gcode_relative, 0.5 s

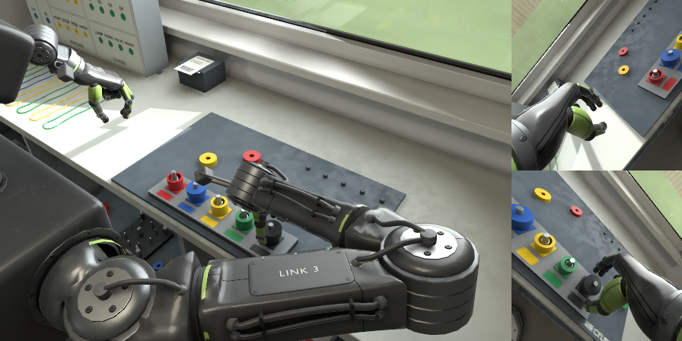R 404 -146 70, -2 -1 -100, 98 21 -2, 59, tips 15 10 124, 24 84 125, 7 84 125, -10 40 62, -22 39 58. L 408 320 158, -2 0 -100, -94 34 1, 31, tips 15 -24 124, 24 -70 125, 6 -70 125, -10 -40 66, -21 -39 60. Base. Camera -62 -485 709, 59 48 -65, 61 -79 -2

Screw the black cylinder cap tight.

T1 G91 G1 X-0.1 Y-1.8 Z0.3 A0.7 B0.3 C39.7 S58.5
T1 M100 (ring) 0.1 0.0 2.6
T1 M100 (little) 0.4 -0.2 1.3
T2 G91 G1 X0.1 Y-0.2 Z0.0
